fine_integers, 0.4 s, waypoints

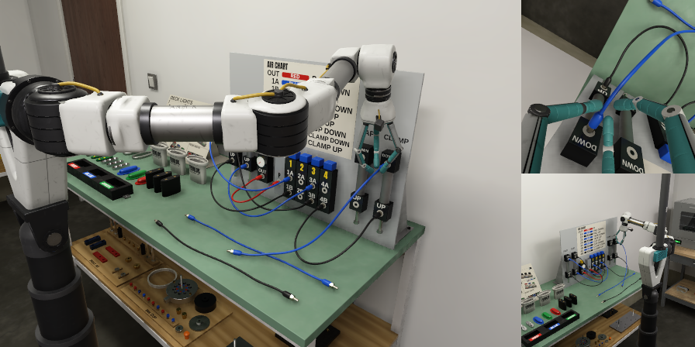R 702 -489 283, 24 1 -97, -2 100 0, 18, tips 0 -16 199, 13 8 200, -13 7 199. Base. Camera -223 -933 668, 67 63 -38, 69 -72 1
70230,-48922,28268,-335,28980,62,1774,0,-1562,19930,1341,776,19957,-1269,741,19936,0,0,0

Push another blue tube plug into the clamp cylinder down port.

70384,-49166,28192,-330,28984,50,0,0,-841,19936,671,321,19949,-594,312,19933,1,-11,2
